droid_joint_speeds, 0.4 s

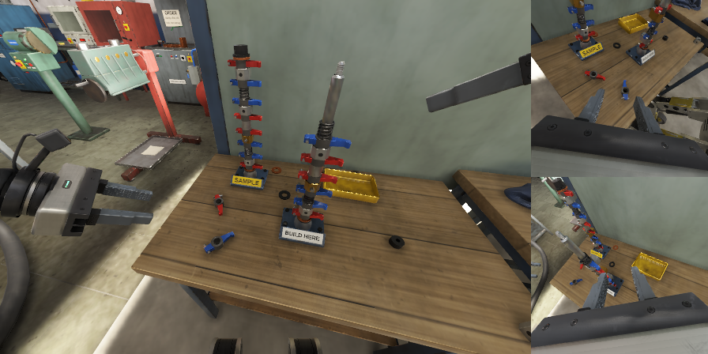R joints 133 84 -85 133 -76 76 29, 364 -241 370, 68 35 -65, 45 -89 -1, 42. L joints 46 103 -53 133 129 -40 130, 342 234 177, 34 -68 -64, -89 -45 0, 52. Torso joints 305. Base. Head 0 42. Camera 124 0 446, 75 0 -66, 0 -100 0

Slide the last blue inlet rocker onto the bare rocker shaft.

[-0.05, 0.75, -0.27, -0.43, 0.63, 0.07, -1.76, 0.62, -0.36, -0.75, -0.05, 0.06, -1.28, 0.18, 0.83, 0.53, -0.003, 0.000, 0.000, 0.000, 0.00, 0.00]
